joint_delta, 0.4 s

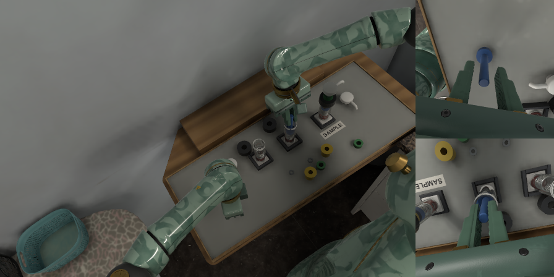R joints 107 15 -113 81 142 -92 87, 474 -62 150, -18 1 -98, 0 100 0, 11. L joints 89 51 -102 123 106 -94 -8, 376 204 86, 0 1 -100, 94 -34 0, 30. Torso joints 377. Base. Camera 112 248 978, 48 -9 -87, -50 -84 -19

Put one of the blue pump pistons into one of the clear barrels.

R500501500501499500500513 L500501500501500500495478 B500500500
